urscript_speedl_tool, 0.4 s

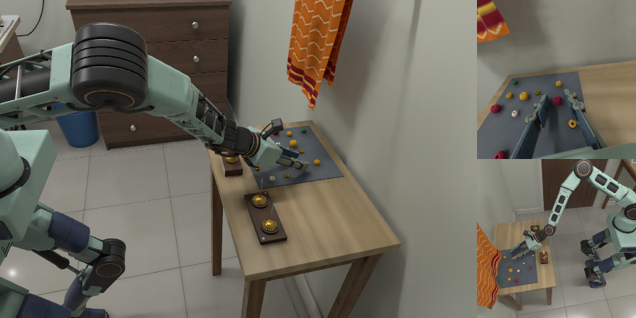R 192 619 727, 75 55 37, 45 -2 -89, 37. Base. Camera 653, 3 65 76, 100 -5 0

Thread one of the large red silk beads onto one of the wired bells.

speedl(in_tool([-0.006, 0.001, 0.009, 0.00, 0.00, 0.00]), a=5)
rq_move(187)
set_base([0.000, 0.000, 0.000])
